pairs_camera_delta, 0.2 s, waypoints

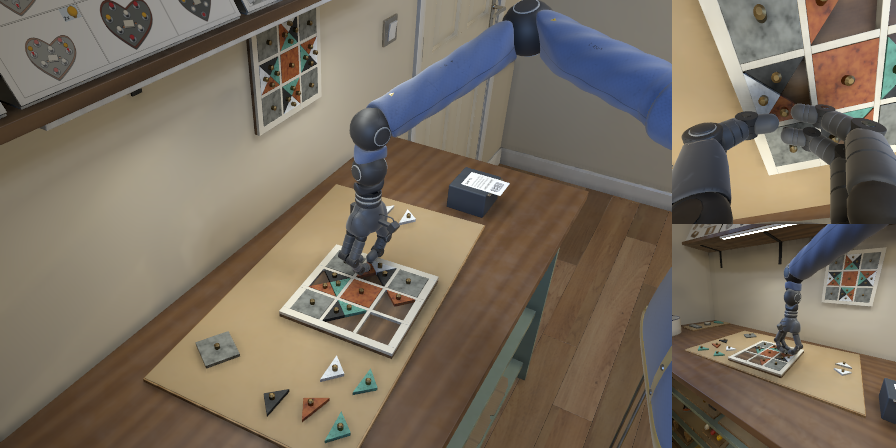R 73 96 1512, 0 82 57, -70 40 -59, 8, tips 0 -18 159, 15 17 161, -15 7 157. Base. Camera 1004, -1 -81 -58

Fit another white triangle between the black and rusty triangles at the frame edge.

position x=+8 y=-19 z=+7 rotation rx=+0.0 ry=+0.0 rz=-0.1 grip=+12 thumb thumb_x=+0 thumb_y=-4 thumb_z=+0 index index_x=+0 index_y=+3 index_z=-1 middle middle_x=+0 middle_y=+12 middle_z=+2 | base forward=+0 left=+0 turn_left=+0.0
